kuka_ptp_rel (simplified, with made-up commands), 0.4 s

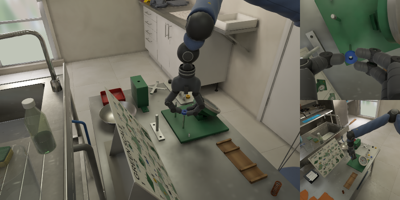R joints 117 34 -121 99 -72 19 -3, 802 -231 102, -1 -1 -100, -90 43 0, 18, tips 0 -21 158, 15 19 160, -15 19 160. Torso joints 568. Base. Camera 1149 415 650, -25 -79 -55, -95 32 -3

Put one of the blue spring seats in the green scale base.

PTP_REL {A1 -2.20, A2 -0.07, A3 -1.37, A4 0.47, A5 2.68, A6 -2.80, A7 0.86}
GRIP(3.1)
SET_torso({t1 -1.4})
